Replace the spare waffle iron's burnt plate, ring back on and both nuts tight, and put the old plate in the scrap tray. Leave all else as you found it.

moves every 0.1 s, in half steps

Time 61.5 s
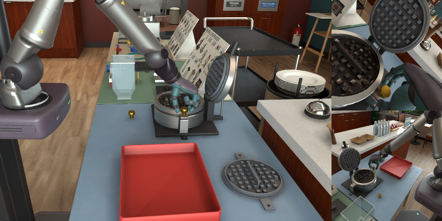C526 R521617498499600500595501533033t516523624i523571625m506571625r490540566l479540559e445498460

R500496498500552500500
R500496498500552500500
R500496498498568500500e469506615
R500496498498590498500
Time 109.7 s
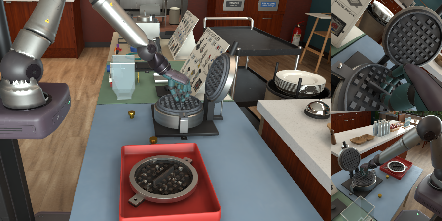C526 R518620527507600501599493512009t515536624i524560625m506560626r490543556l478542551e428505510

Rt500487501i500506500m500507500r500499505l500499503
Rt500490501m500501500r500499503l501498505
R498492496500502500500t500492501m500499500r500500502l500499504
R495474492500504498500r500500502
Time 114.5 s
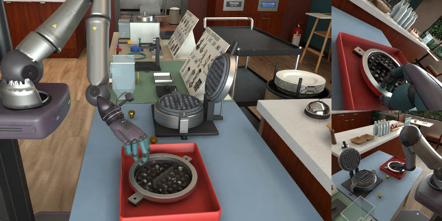C526 R486635442517598487578479441011t515534624i524560626m506560625r491541558l479540553e446517510

R504478496507500509500
R507482491505500508500
R513488487t501510497i499494498m500495498r500501499
R511500487t500504499i500498499m500499499r501500500
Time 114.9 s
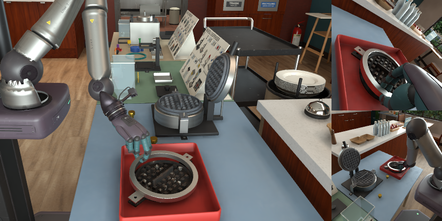C526 R487632441512599490579485440011t515534624i524560626m506560625r490542557l479541552e444511504

R507510491t500499500i500501500m500501500
Rt500497500i500503500m500504500r500499500
Rt500496500i500505500m500505500
hold
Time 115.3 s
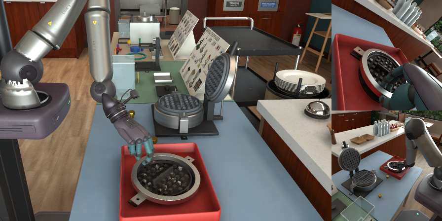C526 R489633440512599490579485440018t515530624i524563626m507564625r490541557l479541552e446512503

R498500498i500504500r500499502l500499502
Rr500499504l500499503
Rt500499500i499501500
Rr499501505l501498503
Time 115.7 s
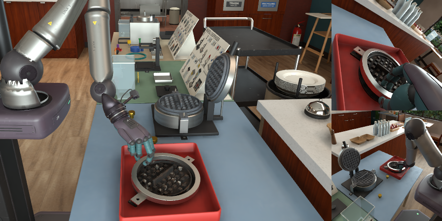C526 R489633440512599490579485440023t515529624i524566626m507566625r490540560l478540554e446512504

Ri500499500r500500504l501498503
R498500498500500496500r500501503
R496502500497500494500r500500502l500500502
R496504500495500492500r500500502
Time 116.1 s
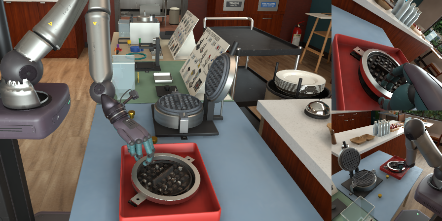C526 R489633440513599490578484440023t514528624i524566626m507566625r490540564l479538557e447513504

R496504500495500492500t501505500i500494500m500495500l500501502
R496504500495500492500
R494502501495500492500i500494500m500495500
Rt500504500i500496500m500495500
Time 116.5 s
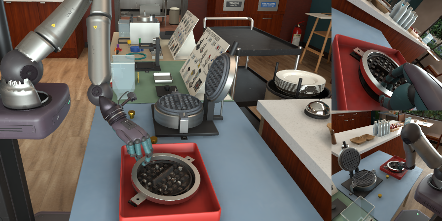C526 R488634441517598487578478441015t515532624i524561626m507562625r490540566l479539559e448517509

Rt500504499i499497499m500498499
Rt501510496i498493497m499495497r500500498l500500498
R498500498t502517494i498490496m499493496r500500497
Rt502517494m499492496l501500497
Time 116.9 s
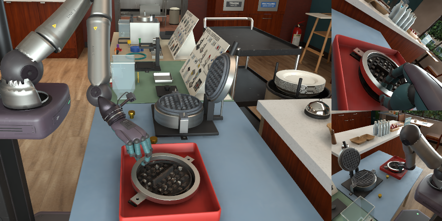C526 R488634441519597486577476441012t515533624i524560626m506561625r490540565l479539558e448518510

Rr500500497
Ri498490497r500500497l501501498
Rl500500498
Rr500500497l500500498
R498496498
R498482498r500501497l500501498
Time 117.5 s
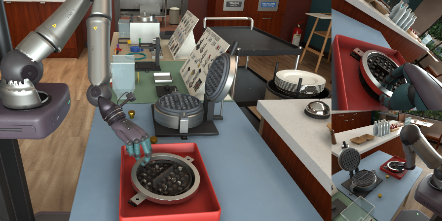C526 R488634441519597486577477441012t515534624i523560626m506561625r491540559l479540554e448518510

R498460498498500498500e460468502
R496436500493500491500e434464520
R494420505486500483500m500491496r499501499l500501498e415474540
R495412514482498476500e399488562
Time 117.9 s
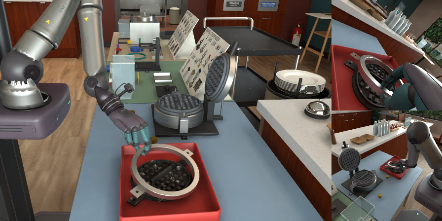C526 R488623441524595482576470442012t515535623i524561626m507562626r490541557l478541552e438512512

R497414530481496474500t502514495i498488495m499489495r499501499e388504573
R502436562486486479500e386508567
R504460592493474487500e390508552
R506482612495468492500t502514496r500501499e397508540
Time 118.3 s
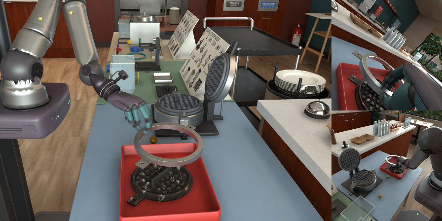C526 R488613450536591478576458450012t515534623i523561626m506561626r490542556l478541551e418512522

R507494618498466496500e405512533
R509498620498466496500e412514526
R509498622500466496500
R509498622500468496500
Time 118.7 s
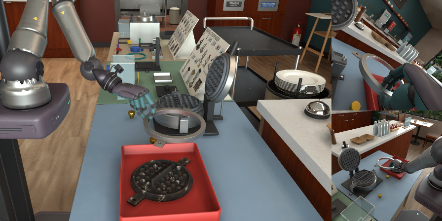C526 R490612475542590485584456470012t515534623i523561626m506561626r490543556l478541551e402513527

R507498622500468496500
R509498622500468496500
R509498620500466496500
R509498620502466496500
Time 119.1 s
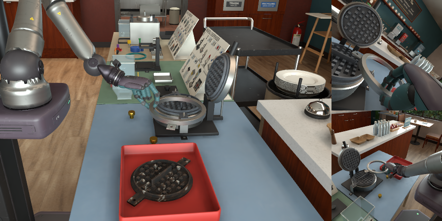C526 R492612497545589494588454487012t515534623i523561626m506561626r490543556l478541551e392515528

R509498620502466496500
R509498618502468496500e474512506
R508500610502470496500e481516510
R506508586502476496500e493518515
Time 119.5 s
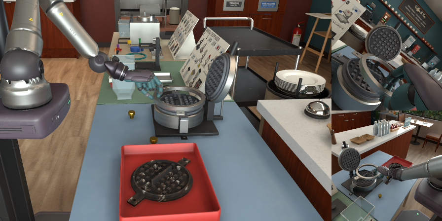C526 R494613518547588503588453504012t515534623i523561626m506561626r490543556l478541551e387516529

R503514558502484496500e503518516
R501514528e507516511
R499506510500496498500e501510506
hold
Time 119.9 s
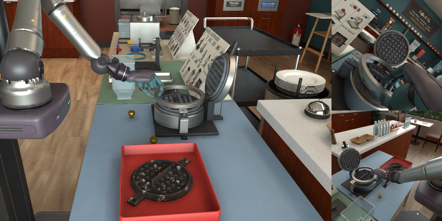C526 R494615524547588506588452509012t514534623i523560626m506561626r490543556l478541551e388518530

hold
R500498498
hold
R500500498
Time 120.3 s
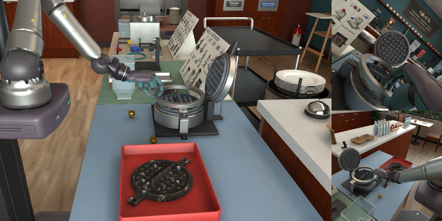C526 R494615524547588506588453509012t515534623i523560626m506561626r490543556l478541551e388518530

R500500498500498496500
R502502498498498496500
R502504498
R502504500498498498500
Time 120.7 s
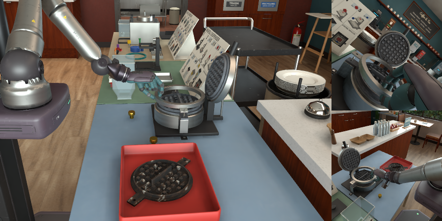C526 R494616524548588505587452510012t514534623i523560626m506561626r490543556l478541551e389520531

R500504498498498498500
hold
hold
R500498498
hold
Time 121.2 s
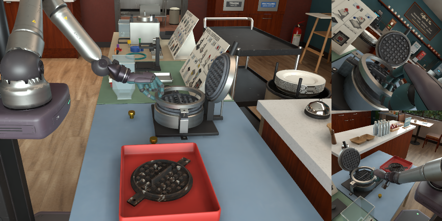C526 R495616524548588505587452511012t514534623i523560626m506561626r490543556l478541551e389520532

Rt501514496m500490495
hold
R498500498
R498502500498500500500
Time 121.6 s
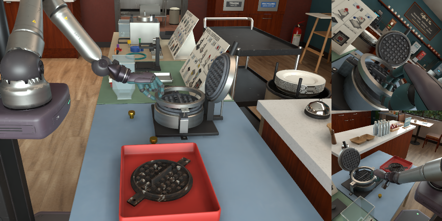C526 R495617524548588505587452511012t514534624i523560625m506561626r490543556l478541551e389520532

R498504500
R498506498
R498508498
R500508498
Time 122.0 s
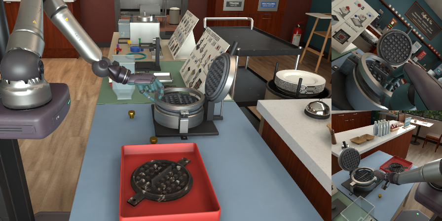C526 R494618524547588504587453512012t514534624i523560625m506561626r490543556l478541551e389521533

R500504498
hold
hold
R498500498502500498500
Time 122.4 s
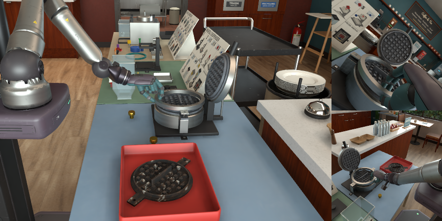C526 R494619524547588504587453512012t514534624i523560625m506561626r490543556l478541551e390522533

R500504498
R500506498504500498500m499489494
R500506498
R500506498504500500500
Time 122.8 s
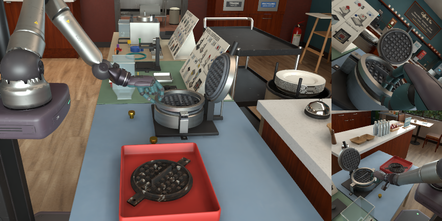C526 R494620524548588505587452511012t514534624i523560625m506561625r490543556l478541551e391523534

R500506498504502500500
R500506498
R498506498502502500500t502511497i499492498m500492496
R498504498502500500500t501504499i500498499m500497499
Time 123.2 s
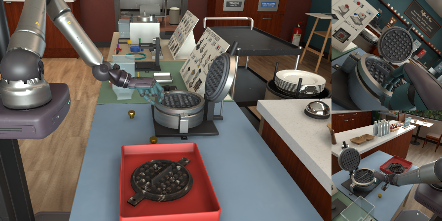C526 R495622524547588506588453509012t514533624i523560626m506561625r490543556l478541551e392524534

Rt500499500i500501500m500501500
Rt500497500i500503500m500503500
Rt500495500i500504500m500504500
hold
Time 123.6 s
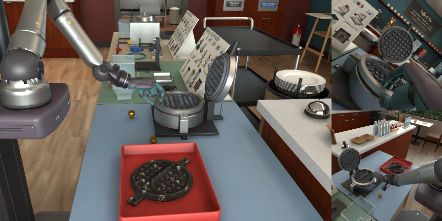C526 R494622524547588507588452509020t514530624i523564626m506565626r490543556l478541551e392524534

Rt500498500i500503500m500502500r500500501l500500501
Rt501499500r500500503l500499503
Rr500499503
Rt501499501r500498507l501498505
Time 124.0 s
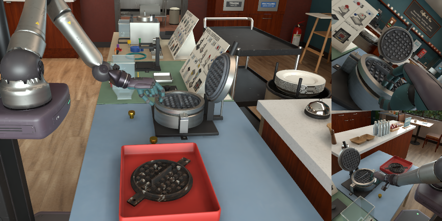C526 R494622524547588507587452509023t515528624i523566626m506566626r490542559l478540554e392524535

Rl500500504
Rr500500504l500500503
Rr500500502l500500502
Rr500500502
Rl501500501
Rl501500501
hold
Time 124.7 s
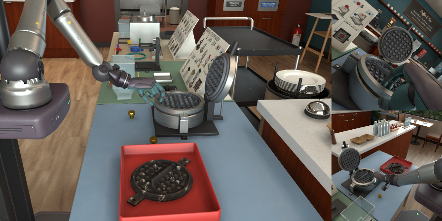C526 R494622524547588507587452509024t515527625i523567626m506566626r490541566l478540558e392524535

Re517484490
Rl500500501e538466476
Re555452465
Re561450460
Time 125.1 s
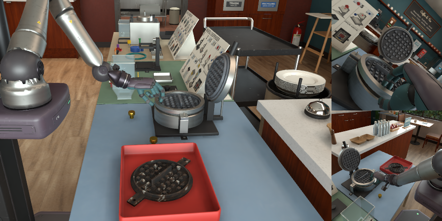C526 R494622524547588507587452509024t515527625i523567626m506566626r490541566l479539559e398519531

Re564452456
Re564456454
R500498500e566460452
Re566464452
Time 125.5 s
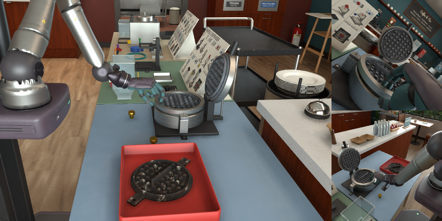C526 R494622524547588506587452509024t515527625i523567626m506566626r490541566l479539560e409511524

Re566470450
Re564474450
R500488498t500493500i500507500m500507500e547472447
R498468498e515464446
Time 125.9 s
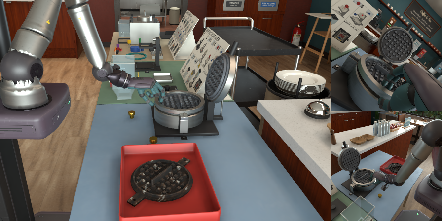C526 R495622524547588506587452509027t515526625i523568626m506568626r490541566l479539560e420506515

R492446499501502506500
R478426502498504518500
R452428506497504528500
R417452514497502534500
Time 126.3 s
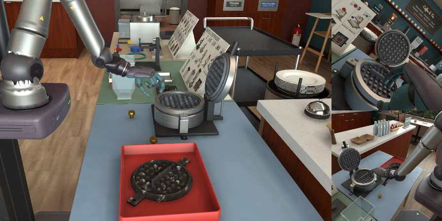C526 R491611524540592504591460508038t515521625i523573626m506573626r490541566l479539560e413495500

R395492520498502538500
R394530522498504540500
R415560516496506541500
R449584509496506539500
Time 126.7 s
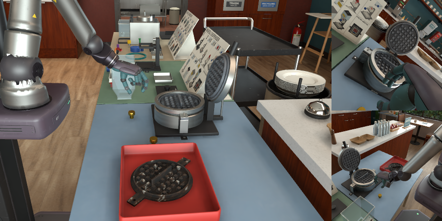C526 R473614528518598502598482506038t515521625i523573626m506573626r490541566l479539560e406491493

R476590502497504532500
R494578499498502524500
R498552498499502516500e522526546
R500526498
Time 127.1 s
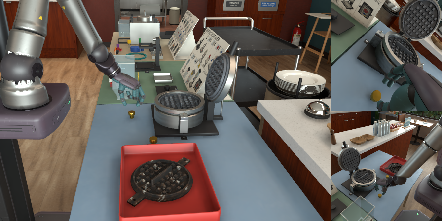C526 R470628528501600500600499504038t515521625i523573626m506573626r490541566l479539560e411496503

hold
hold
hold
R500518496
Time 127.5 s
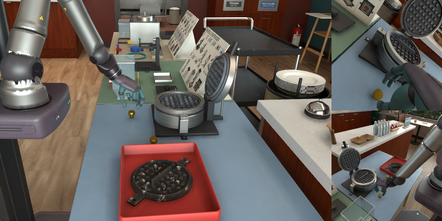C526 R470629528500600500600500504038t515521625i523573626m506573626r490541566l479539560e412497505

R500538496
R500546496502500500500
R500540498
R498524498
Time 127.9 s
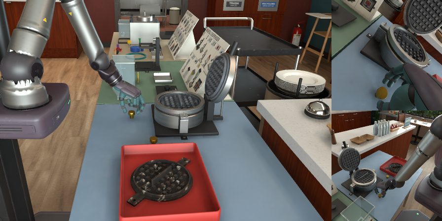C526 R470636528500600500600500504038t515521625i523573626m506573626r490541566l479539560e415501511

R498512498
hold
Rt500506500i500493500m500494500
hold
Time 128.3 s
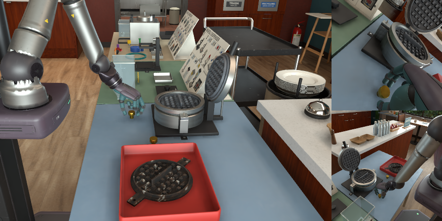C526 R470637528500600500600500504036t515522625i523572626m506572626r490541566l479539560e416502512

Rt500506500i500493500m500494500
Rt500505500i500493500m500494500
Rt500505500i500493500m500494500
Rt500500499i500498499m500494499
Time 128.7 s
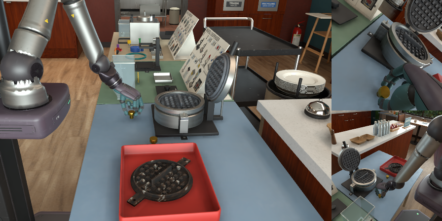C526 R470637528500600500600500504023t515527625i524564626m506564626r490541566l479539560e416502512

Rt501506499i500495499m500498499
Rt502514496i499493497m500496497r500500498l500500498
Rt502522494i499490497m500493497r500500497
Rt502520494i498490497l501500497
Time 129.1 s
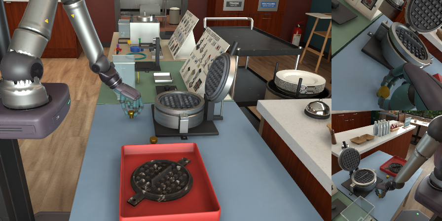C526 R470637528500600500600500504021t515528624i524564626m507563625r490541564l478540558e416502512

Ri498489497r500500497
Rm499492497r500500497l501501498
Rl501501498
Rr500500497l500500498
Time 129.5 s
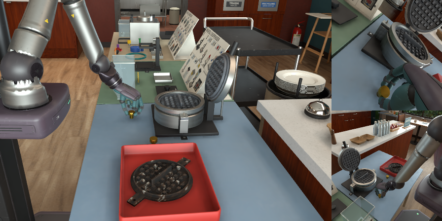C526 R470637528500600500600500504020t515528624i524564626m506563625r490541561l479540555e416502512

Rl500500498
hold
Ri498488496r500501497l500501498
hold
R500494498
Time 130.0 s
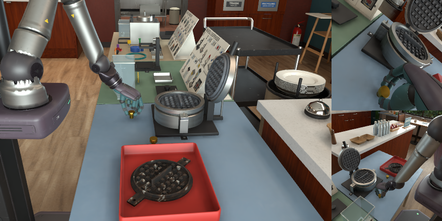C526 R470637528500600500600500504020t515528624i524564626m506562625r490541557l478541552e416502512

R500476498500496500500m500493497r500501499l500501499
R500450498500486500500
R498416498500464500500
R500394498500444500500t503519494r499501499
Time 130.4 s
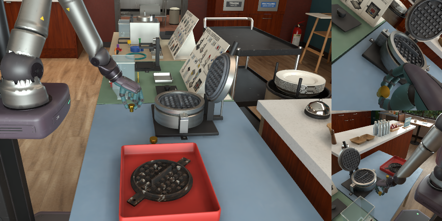C526 R470630528500600500599500513020t515528624i524564626m506562625r490542556l478542551e413497505

R506398501500438500500t503521494i498487496m500492497
R514416505500440500500
R519432510500446500500
R523444512500450500500
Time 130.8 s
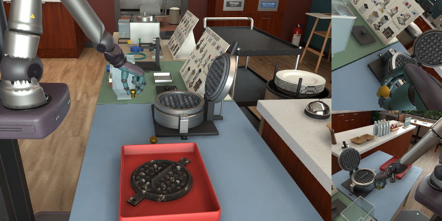C526 R472613530500600500586500551020t515528624i525564626m506562625r490543556l478542551e411489485

R527462514500458498500
R532478517500466498500
R534490519502470500500
R536492521502472500500
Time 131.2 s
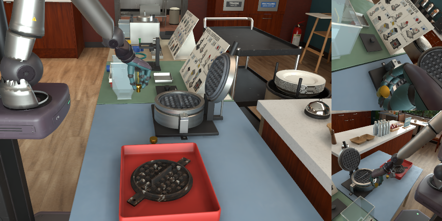C526 R478610533500600499573500568020t515528624i525564626m506562625r490543556l478542551e419488476

R538492521502472500500
R538492523502472500500
R558494537502456500500
R585494552502438500500
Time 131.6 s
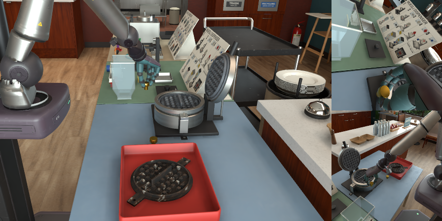C526 R486609539500600500556500583020t515528624i525564626m506562625r490543556l478542551e431491470

R608494564502424500500
R619496567502418500500
R613498566502422500500e628598512
R602500559502428500500
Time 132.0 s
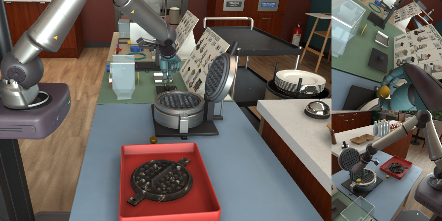C526 R504609550500600500516500599020t515529624i525564626m506562625r490543556l478542551e455505468

R574510541502446500500
R546520524502466498500
R521520510
hold
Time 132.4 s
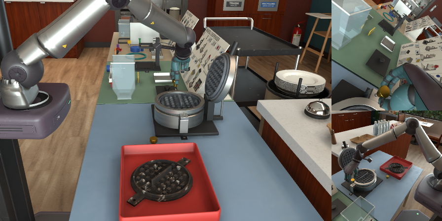C526 R514612556500600500491500600020t515529624i525564626m506562625r490543556l478542551e466518472

hold
R498498500500500500500
R498498498
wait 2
R500500498
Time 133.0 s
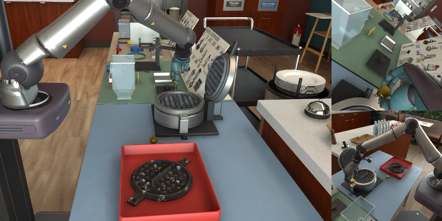C526 R514612556500600500490500600020t515529624i525564626m506562625r490543556l478542551e467518473

R500504500
R500506500t504521493i497486495
R498508500
R498508498
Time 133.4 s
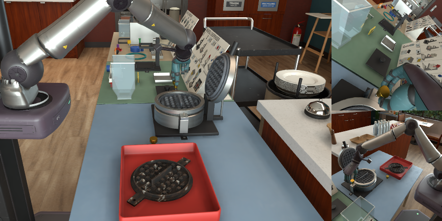C526 R515614556500600500491500600020t515528624i524564626m506562625r490543556l478542551e467519473

R498510498
R498510498
R498510498
R498510498
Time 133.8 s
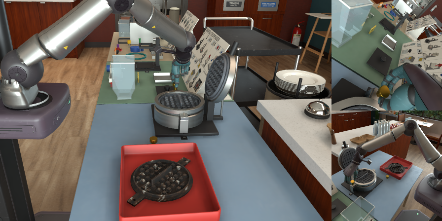C526 R515616556500600500491500600020t515528624i524564626m506562625r490543556l478542551e468520473

R498508498
R500506498
hold
R498500498
R498498498
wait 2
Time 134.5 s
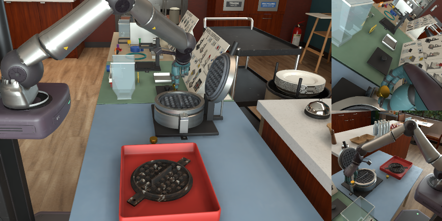C526 R515617556500600500491500600020t515528624i524564626m506562625r490543556l478542551e468521473

hold
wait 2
R498498498498544500500
R498500498498588500500
R498500496498610500500
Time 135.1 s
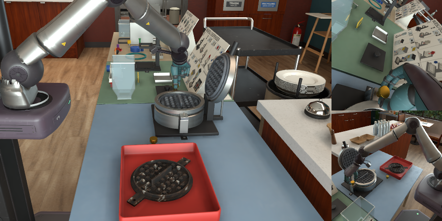C526 R515617556500600499521501598020t515528624i524563626m506562625r490543556l478542551e464516475

R498502496500610500500
R498502496500602500500
R498502496500596498500
R496502496500588498500e383488643
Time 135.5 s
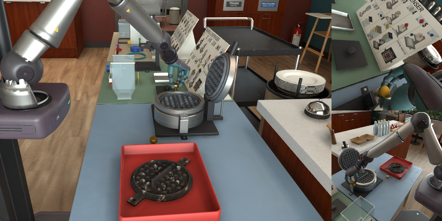C526 R515617556499600500574501567020t515528624i524563625m506562625r490543556l478542551e447506493

R496502496498586498500e379512648
R496504496498588500500
R496502496498592498500
R498502496496600498500e372598654
